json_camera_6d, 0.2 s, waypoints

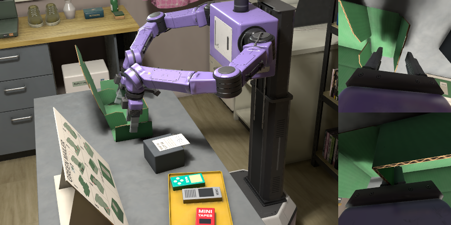R -231 -54 2048, -37 87 33, 27 44 -86, 6. L -143 43 1746, -12 83 54, 25 56 -79, 64. Base. Camera 923, -5 -88 -47
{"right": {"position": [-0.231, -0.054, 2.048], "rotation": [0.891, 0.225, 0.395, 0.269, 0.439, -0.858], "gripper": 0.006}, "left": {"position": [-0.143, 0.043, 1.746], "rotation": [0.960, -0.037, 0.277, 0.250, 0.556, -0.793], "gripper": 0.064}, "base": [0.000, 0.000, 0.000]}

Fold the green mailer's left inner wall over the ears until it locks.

{"right": {"position": [-0.232, -0.038, 2.059], "rotation": [0.887, 0.234, 0.398, 0.261, 0.456, -0.851], "gripper": 0.000}, "left": {"position": [-0.148, 0.076, 1.785], "rotation": [0.961, -0.039, 0.273, 0.249, 0.551, -0.796], "gripper": 0.064}, "base": [0.000, 0.000, 0.000]}
